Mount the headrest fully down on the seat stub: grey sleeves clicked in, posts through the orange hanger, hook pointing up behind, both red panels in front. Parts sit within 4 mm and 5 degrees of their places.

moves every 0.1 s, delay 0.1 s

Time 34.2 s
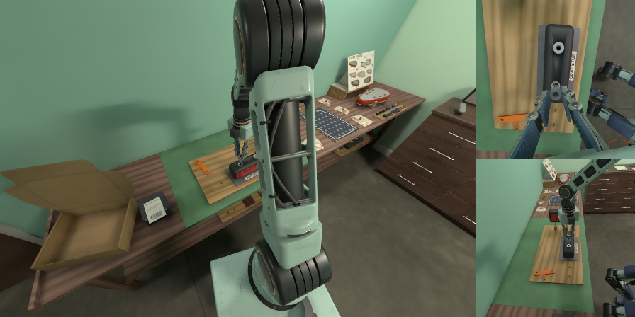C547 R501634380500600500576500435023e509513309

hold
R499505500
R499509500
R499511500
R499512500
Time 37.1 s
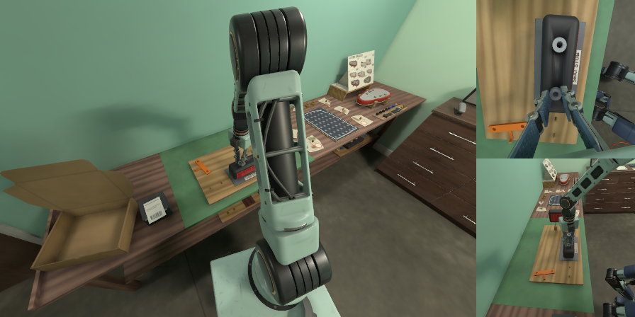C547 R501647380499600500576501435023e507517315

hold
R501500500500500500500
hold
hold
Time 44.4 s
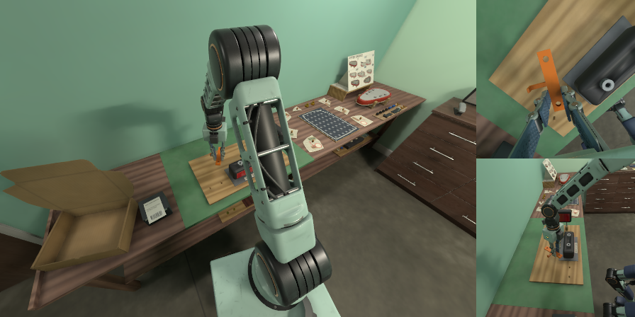C547 R476643384500600500599500489023e501520317

R518492499500518500500
R519493499500518499500
R520493499500518499500
R519494499500517500500
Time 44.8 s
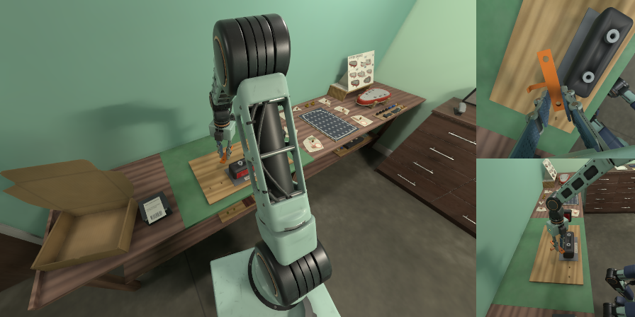C547 R484639384500600500592500462023e503517314

R520495499500518500500
R520496499499518500500
R521497499500518500500
R521499499500517500500
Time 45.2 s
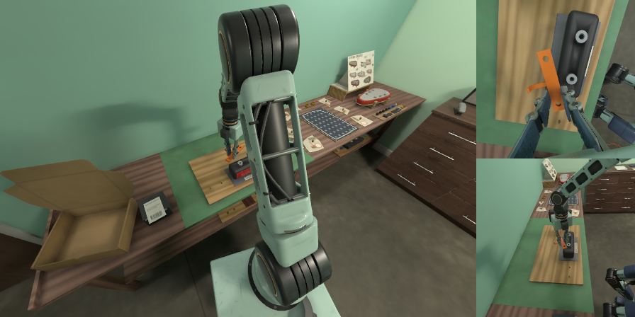C547 R493637383500600500578500438023e505516313

R519499499500516500500
R515499500500513499500
R510499500500508499500
R505500499500505500500
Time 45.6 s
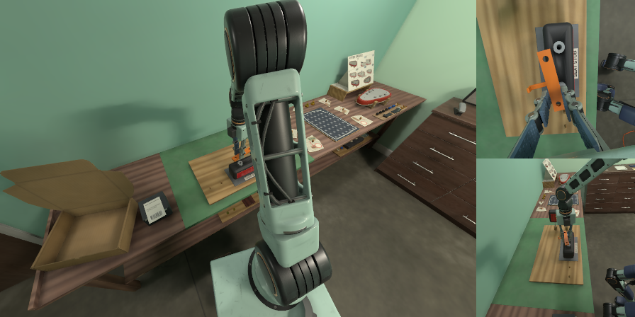C547 R500637383500600500563500422023e506515312

hold
hold
R500500500
hold
hold
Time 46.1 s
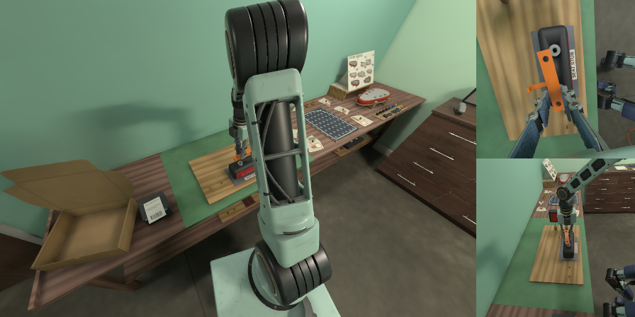C547 R501637383500600500561500421023e507515312

R502502500500501500500
R504504500500503500500
R507507500500506500500
R509509499500508500500
R508512499500507500500
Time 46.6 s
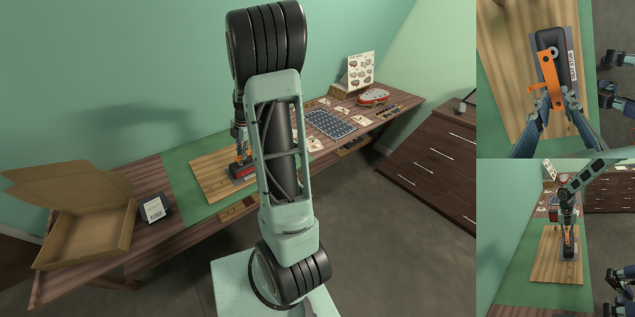C547 R503638383500600500557500418023e507516313

R506513500500504500500
R503512500
R501508500
R500503500
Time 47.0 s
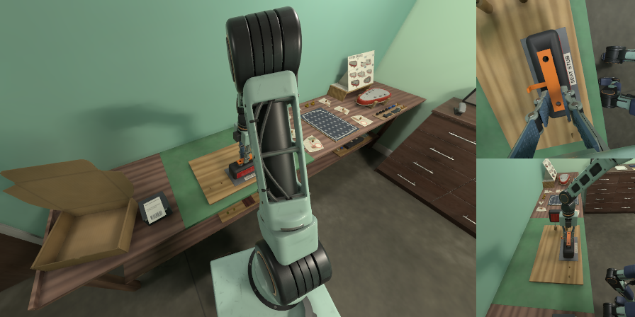C547 R505644383500600499551500414023e506518316

hold
hold
R500502500500500500519
hold
hold
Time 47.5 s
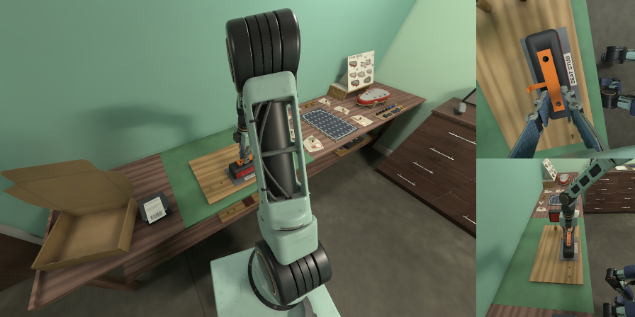C547 R505645383500600500551500414026e506518316

hold
hold
hold
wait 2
R500494500500500500528
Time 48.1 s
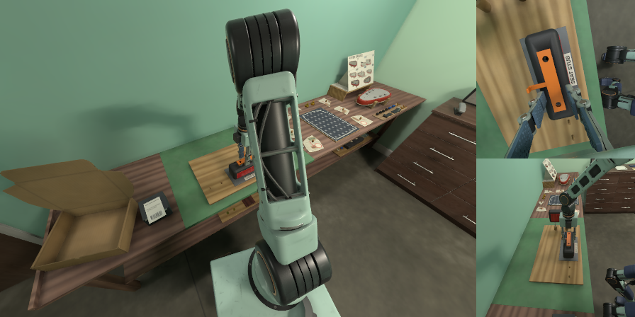C547 R505645383500600500551500414043e506518316

R500487501500501500500
R504481504500505500500
R508478508500510500500
R511481512500513500500
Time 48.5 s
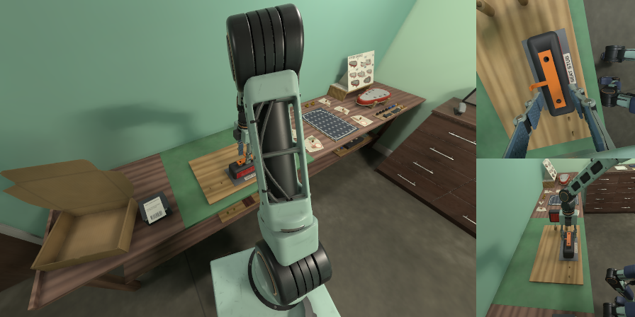C547 R507639384500600500547500411067e507516314

R513483515500516500500
R515486516500518500500
R515486516500518500500
R515486516500517500500
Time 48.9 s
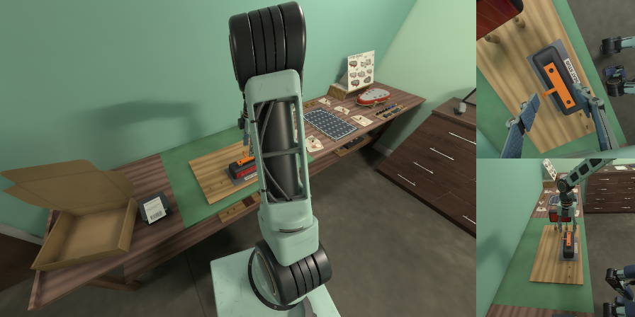C547 R512631391500600500523500403071e508517315

R514486515500517500500
R514485515500517500500
R515485516500518499500
R515486516500518499500
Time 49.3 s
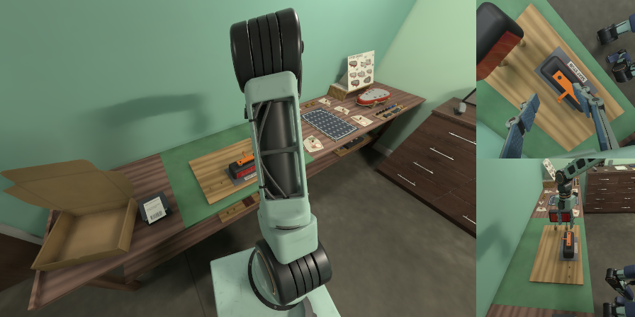C547 R519625397500600499497499400071e508519319

R515487516501517500500
R515489516501517500500
R515490516500517500500
R515491517500517500500
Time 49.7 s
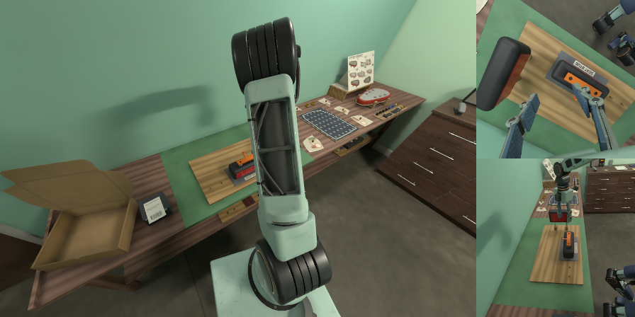C547 R525619405500600500470500405071e509523323

R516491517500518500500
R516493517500517500500
R516495518501517500500
R517495518501518500500
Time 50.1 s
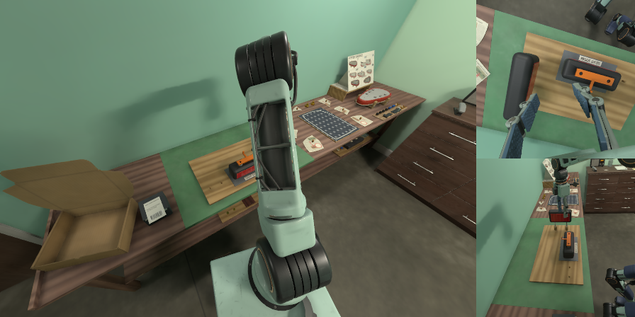C547 R532616412500600499446499416071e512528330

R516496518500517500500
R517498518500517500500
R517499519501517500500
R516499518501516500500
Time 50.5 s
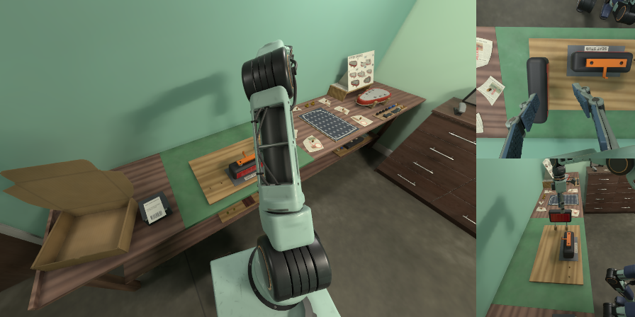C547 R539614420500600500426499433071e516536337

R514501515500514500500
R511501510500510499500
R506500506500506500500
R502499503
